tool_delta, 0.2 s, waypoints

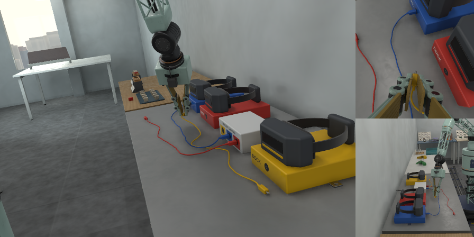R -25 347 1203, 6 89 45, 97 5 -23, 11. Camera 430, -4 30 95, 99 14 0

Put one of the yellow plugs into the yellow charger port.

R452525478481494529489
